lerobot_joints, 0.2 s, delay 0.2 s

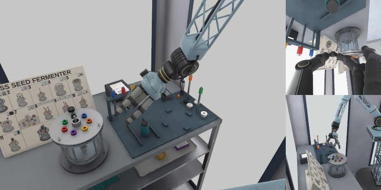R joints 13 41 21 120 79 35 125, 649 246 201, 14 75 -65, -97 25 7, 22, tips 0 -25 176, 30 95 177, 0 20 178, -30 105 172. Torso joints 646. Camera 2 285 690, 81 -12 -58, -16 -99 -1
{"j1.pos": 13.0, "j2.pos": 40.9, "j3.pos": 20.6, "j4.pos": 120.4, "j5.pos": 78.7, "j6.pos": 35.4, "j7.pos": 125.2, "grip.pos": 14, "thumb_x.pos": 0.0, "thumb_y.pos": -25.0, "thumb_z.pos": 175.6, "index_x.pos": 30.3, "index_y.pos": 94.6, "index_z.pos": 176.6, "middle_x.pos": 0.0, "middle_y.pos": 19.9, "middle_z.pos": 177.9, "ring_x.pos": -30.3, "ring_y.pos": 104.9, "ring_z.pos": 172.3, "t1.pos": 646.2}

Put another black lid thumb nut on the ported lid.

{"j1.pos": 7.3, "j2.pos": 37.2, "j3.pos": 22.9, "j4.pos": 122.3, "j5.pos": 72.8, "j6.pos": 36.9, "j7.pos": 129.4, "grip.pos": 5, "thumb_x.pos": 0.0, "thumb_y.pos": -22.0, "thumb_z.pos": 174.5, "index_x.pos": 30.3, "index_y.pos": 101.5, "index_z.pos": 172.6, "middle_x.pos": 0.0, "middle_y.pos": 15.9, "middle_z.pos": 176.9, "ring_x.pos": -30.3, "ring_y.pos": 111.9, "ring_z.pos": 167.3, "t1.pos": 646.2}
